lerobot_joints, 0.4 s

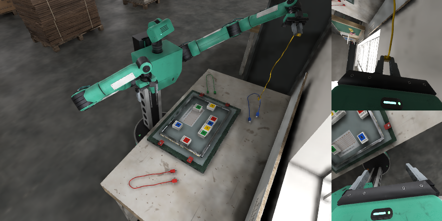R joints 123 66 -80 132 -51 109 -106, 333 -276 299, 0 0 -100, 0 -100 0, 110. L joints 132 51 -101 40 141 -80 133, 703 516 567, 66 -64 -40, 70 71 2, 17. Torso joints 589. Base. Camera 1093 -696 1053, -56 41 -72, 61 79 -3
{"right_j1.pos": 123.4, "right_j2.pos": 65.5, "right_j3.pos": -79.9, "right_j4.pos": 131.9, "right_j5.pos": -51.0, "right_j6.pos": 108.9, "right_j7.pos": -105.6, "right_grip.pos": 100, "left_j1.pos": 131.8, "left_j2.pos": 51.4, "left_j3.pos": -100.7, "left_j4.pos": 39.6, "left_j5.pos": 141.4, "left_j6.pos": -80.2, "left_j7.pos": 132.5, "left_grip.pos": 15, "t1.pos": 588.6, "forward.pos": 0.0, "left.pos": 0.0, "turn_left.pos": 0.0}

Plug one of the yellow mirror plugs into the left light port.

{"right_j1.pos": 123.3, "right_j2.pos": 65.6, "right_j3.pos": -79.9, "right_j4.pos": 131.9, "right_j5.pos": -51.1, "right_j6.pos": 108.9, "right_j7.pos": -105.7, "right_grip.pos": 100, "left_j1.pos": 130.2, "left_j2.pos": 54.5, "left_j3.pos": -99.6, "left_j4.pos": 42.5, "left_j5.pos": 138.3, "left_j6.pos": -65.5, "left_j7.pos": 136.1, "left_grip.pos": 0, "t1.pos": 588.6, "forward.pos": 0.0, "left.pos": 0.1, "turn_left.pos": 0.0}
